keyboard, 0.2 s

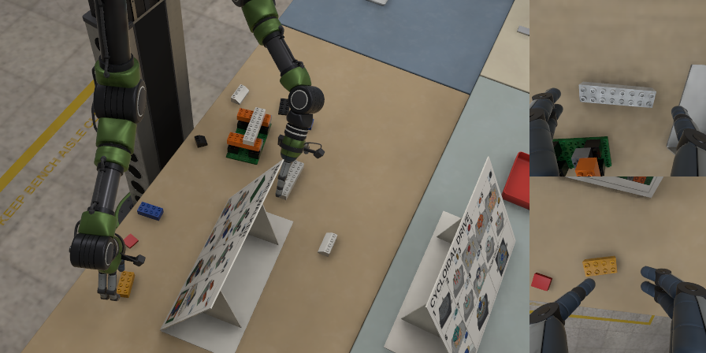R -333 1452 716, -1 99 -10, -14 -10 -99, 63, tips 0 -40 145, 12 40 146, -12 40 146. L 102 1481 1073, 0 100 0, -42 0 -91, 126, tips 0 83 141, 12 -82 142, -12 -82 142. Base. Camera 1536, 2 82 58, 100 -2 0

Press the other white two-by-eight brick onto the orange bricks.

L> f16
